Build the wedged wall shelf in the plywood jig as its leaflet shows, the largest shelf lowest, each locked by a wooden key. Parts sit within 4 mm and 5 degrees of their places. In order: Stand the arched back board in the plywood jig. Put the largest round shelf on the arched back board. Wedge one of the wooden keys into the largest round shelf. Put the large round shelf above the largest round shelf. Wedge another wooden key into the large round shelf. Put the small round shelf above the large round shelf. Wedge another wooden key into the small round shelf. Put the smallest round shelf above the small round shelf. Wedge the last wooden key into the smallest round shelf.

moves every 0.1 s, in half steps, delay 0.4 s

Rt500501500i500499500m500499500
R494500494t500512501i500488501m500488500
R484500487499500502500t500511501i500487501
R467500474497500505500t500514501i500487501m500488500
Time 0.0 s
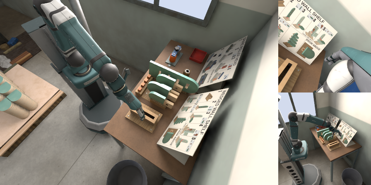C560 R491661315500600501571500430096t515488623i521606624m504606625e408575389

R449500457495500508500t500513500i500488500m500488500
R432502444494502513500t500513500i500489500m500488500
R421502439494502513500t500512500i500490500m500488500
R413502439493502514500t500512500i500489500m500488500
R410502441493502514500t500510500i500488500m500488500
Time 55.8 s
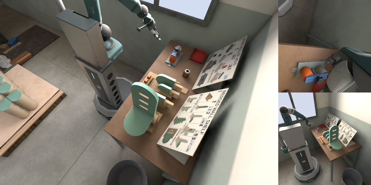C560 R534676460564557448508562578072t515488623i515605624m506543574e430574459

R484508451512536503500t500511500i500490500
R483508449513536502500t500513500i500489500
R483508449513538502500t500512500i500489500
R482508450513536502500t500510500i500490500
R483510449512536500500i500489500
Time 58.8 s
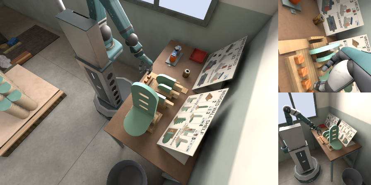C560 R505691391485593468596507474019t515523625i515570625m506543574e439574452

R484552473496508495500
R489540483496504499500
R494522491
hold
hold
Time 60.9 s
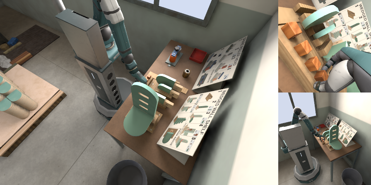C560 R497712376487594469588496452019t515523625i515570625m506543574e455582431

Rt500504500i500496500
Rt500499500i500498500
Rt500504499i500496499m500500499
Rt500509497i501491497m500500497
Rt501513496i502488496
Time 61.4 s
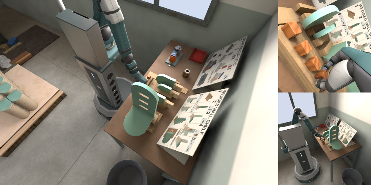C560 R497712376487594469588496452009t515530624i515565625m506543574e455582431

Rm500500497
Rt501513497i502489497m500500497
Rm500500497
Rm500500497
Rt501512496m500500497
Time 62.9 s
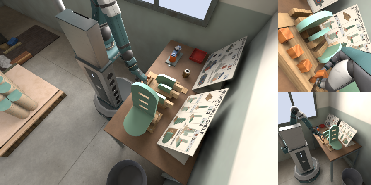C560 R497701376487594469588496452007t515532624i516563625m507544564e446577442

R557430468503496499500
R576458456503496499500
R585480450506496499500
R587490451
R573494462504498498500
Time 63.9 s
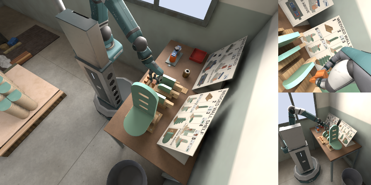C560 R522673362489596473589498455007t515532624i516563625m507544563e449577441

hold
B496500498
Rt502512497m500501500 B485500494
B472500489
B467500488
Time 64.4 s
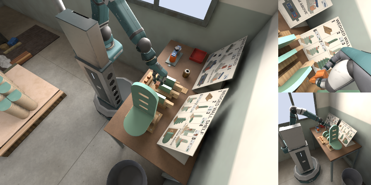C560 R524672361489596473589497455007t515532624i516563625m507544563e450578440

B475500490
hold
hold
hold
hold
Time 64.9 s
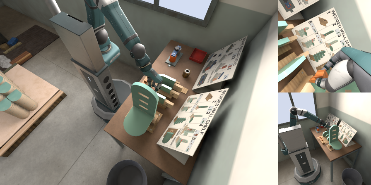C560 R514672347489596473588497453008t516532624i516563625m507545563e443578430

hold
hold
hold
hold
R495506492
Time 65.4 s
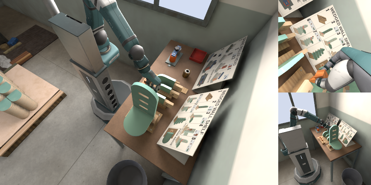C560 R514672347488596473588497453008t516532624i516563625m507545563e443578430

R489516483497502501500
R483524472496502499500
R480530465493504500500
R477534461493504500500
R476534463494504501500
R480532468494502501500
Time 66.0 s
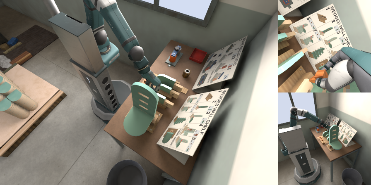C560 R513674346488595473588497452008t516532624i516563625m507545563e443578429

R485530476
R490526486497502501500
R494524494
R497522498
R499522497
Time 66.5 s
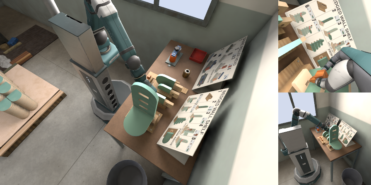C560 R508683336487594468586495450008t516532624i516563625m507545563e446581421

R500522500
R500522500
R500520500
R500522500
R500520500
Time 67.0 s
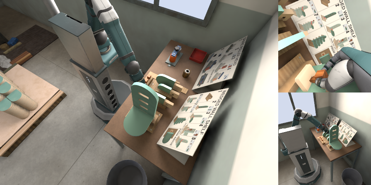C560 R507689335486594467586495449008t516532624i516563625m507545563e448583418

R500516500
hold
hold
R500504500
hold
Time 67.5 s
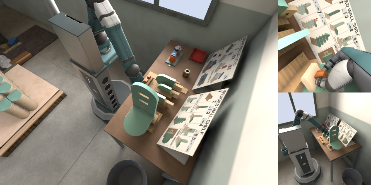C560 R507694335486594467586495449008t516532624i516563625m507545563e450584416

Rt502509497i501491497
Rt500503499i500497499
Rt500499500i500501500
Rt500497500i500503500
Rt500495500i500505500
Rt500492500i500507500m500499505
Rt500491500i500504500m500498507
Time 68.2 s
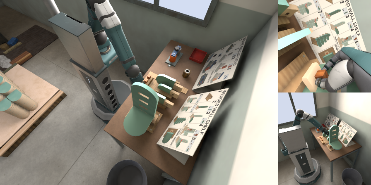C560 R507695335486593467586495449009t516531624i516564625m507545563e450585415

Rt500492500m500498507
Rm500500506
Rm500500505
Rt500501500
R502496501t500503500i499500500
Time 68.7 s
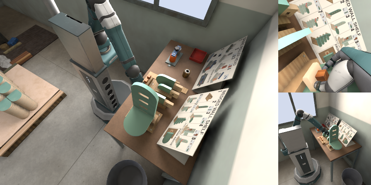C560 R507695335486594467586495449020t515522624i516571625m507543569e450585415

R502490504
R505474508500498500500
R505458515
R498446529501494503500
R485448545503492507500
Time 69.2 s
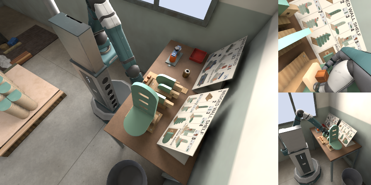C560 R507694335486594467586495449020t515522624i515571625m507543574e450584415

R467460562504490512500
R449476574506488516500
R440484581507486519500
R439484582507486519500
R439484582508486517500
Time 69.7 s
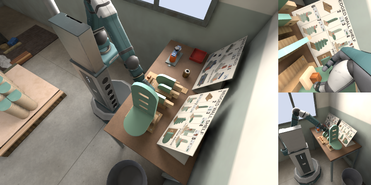C560 R505683342485593467588498453020t515523624i515571625m507543574e445580424

R438486581508486517500
R441486576508486517500
R448488569507488514500
R462492551505492510500
R475496531505494508500
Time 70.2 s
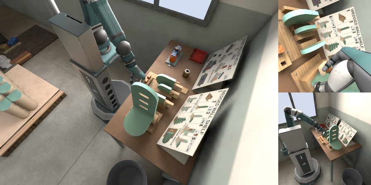C560 R488678365474592469593515466020t515523624i515571625m507543574e429574445

R488498514
hold
hold
hold
Rt500499501i500502501m500500501
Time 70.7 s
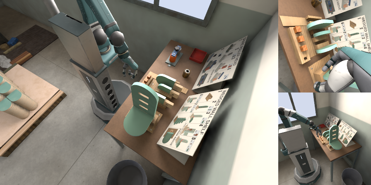C560 R479676377469590471594524474020t515523624i515571625m507543574e421574455

Rt500492502i501510502m499500509
Rt500480502i502521502m498513534
Rt500471499i504528499m496542548
Rt500473497i503522497m498555540
Ri504514497m500546518
Rm501529502
Ri502503499m501514499
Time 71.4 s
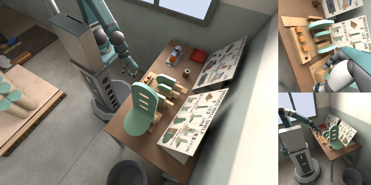C560 R479676377469590471593524474041t515510626i516586628m505547596e421574455

hold
hold
hold
hold
B497500500
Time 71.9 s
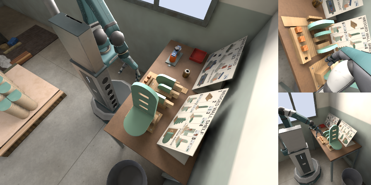C560 R479676377469590471593524474096t515488623i521605624m504604625e421574455

B491500501
B483500501
B475500500
B467500500
B459500500
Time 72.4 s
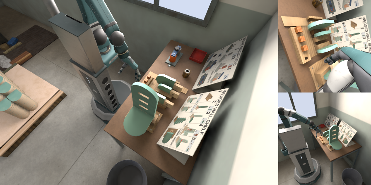C560 R479676376469590471594524474096t515488623i521601626m504606625e420574454

B453500501
B447500502
B441500503
B436500504
B432500505
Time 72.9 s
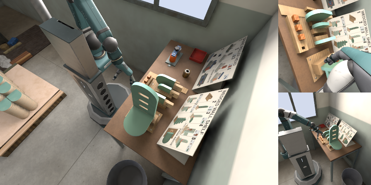C560 R469676362469590471594524475096t515488623i521601626m504606625e410574439

B429500506
B427500506
B426500506
B426500506
B426500506
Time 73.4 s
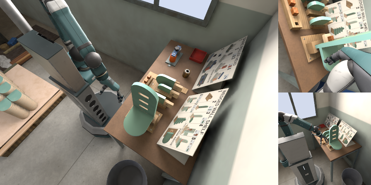C560 R453676338469590470594524476096t515488623i521601626m504606625e395574417

B428500505
B431500505
B435500505
B439500505
B444500505
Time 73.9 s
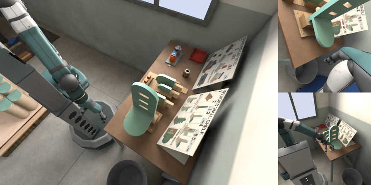C560 R433676307470590470594524478096t515488623i521601626m504606625e373574385

B450500504
B456500504
B464500503
B471500502
B479500501
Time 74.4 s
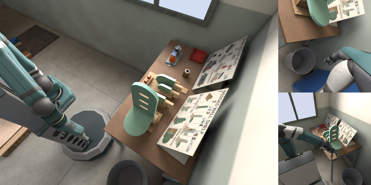C560 R415676278471590469595524479096t515488623i521601626m504606625e352574353

B488500501
hold
hold
hold
hold
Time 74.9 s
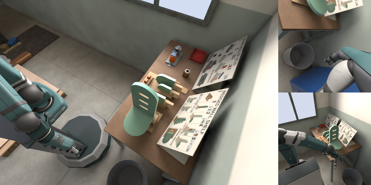C560 R409676267471591469595524480096t515488623i521601626m504606625e346574342

hold
hold
hold
R508500513500496500500t500510502i501497500m500493501
R519500526498490499500t500517502i501491500m500487501
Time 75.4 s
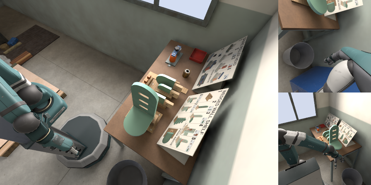C560 R408676267471590469595524480096t515488623i521602626m504606625e345574341

R537500550497480498500t500516501m500487500
R551500572496472495500t500511500i500495499m500489500
R560500587496466495500t500510500i500493499m500489500
R566500593497464493500t500513500i500490500m500488500
R570502598499464494500t500512500i500490500m500488500
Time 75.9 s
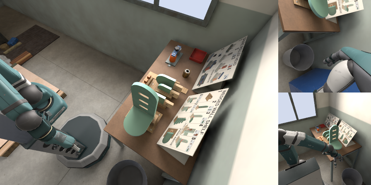C560 R411676270473590467596523484081t515499625i521594627m504597626e344574342

R570502601499464494500t500510500i500489500m500488500
R570500601498464492500t500509500i500489500m500488500
R569500600498464492500t500508500i500488500m500489500
R569500602500466493500t500503500i500493500m500494500
R569502602500468493500t500503500i500494500m500497500
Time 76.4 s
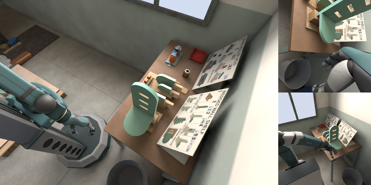C560 R429676294490590457597519517047t515518625i521581626m504578626e340575340

R569502602501470491500t501508498i500493498m500497499
R568500601501470491500t500501499i500498499m500499499
R568500601501472491500t500501500
R566500600503474492500t500497501i500502501
R568500601503476492500m500500501
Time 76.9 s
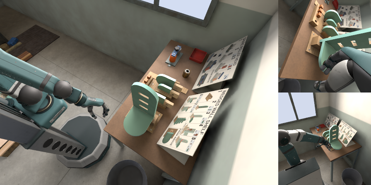C560 R447676317509589455589513544027t515526625i521567626m505568625e346574336

R567502599503478492500
R568502597503478492500
R569502595503480492500
R574504591503482492500
R579508587503486492500
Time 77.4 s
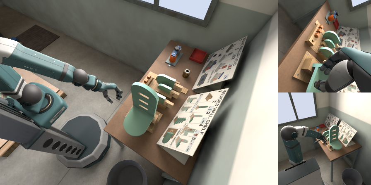C560 R465676341524588459577508563026t515526625i521567626m505567625e361574336

R584510581503488492500
R588512574503490492500
R591514569503492492500
R593516566503492492500
R596516562503494492500
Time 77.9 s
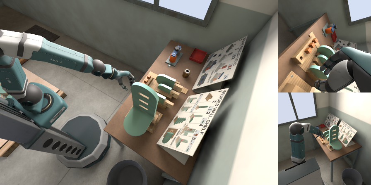C560 R485678362534587464568503573026t515526625i521567626m505567626e379579341

R596516562504494491500
R596516562504494491500
R594516561503496492500
R589514558503496492500
R582514553503496492500
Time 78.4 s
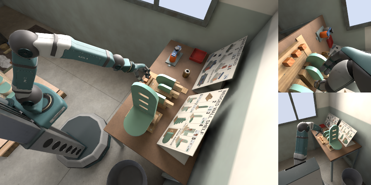C560 R510681378541585468563498577026t515526625i521567626m505567626e399590349

R563510539
R539508525502498494500
R518502512
hold
hold
